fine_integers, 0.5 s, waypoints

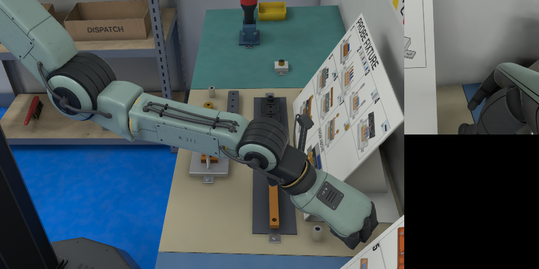R 824 50 63, 12 36 -93, 94 -33 0, 15, tips 20 32 148, 20 80 150, 8 53 89, -14 48 80. Camera 841 -585 771, -34 71 -62, 92 37 -8
82430,5014,6321,-23496,-16697,-4582,1491,1979,3244,14840,2045,8000,15019,830,5289,8893,-1352,4849,7995

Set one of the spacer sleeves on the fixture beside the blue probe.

77477,3233,7878,-22805,-18102,-3834,1494,1967,3258,14838,2068,7949,14981,826,5294,8909,-1350,4848,8004
